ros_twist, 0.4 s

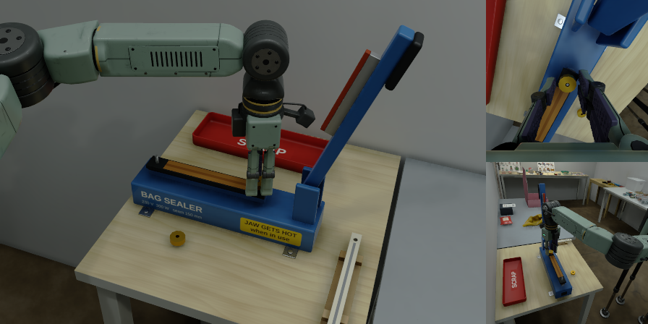R 618 -399 107, 0 0 -100, -99 -12 0, 36. Base. Camera -114 -377 736, 77 0 -63, 3 -100 3

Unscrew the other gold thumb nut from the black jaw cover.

twist: {linear: {x: 0.000, y: 0.000, z: 0.001}, angular: {x: 0.00, y: 0.00, z: -2.06}}
gripper: {position: 0.036}
cmd_vel: {linear: {x: 0.000, y: 0.000}, angular: {z: 0.000}}
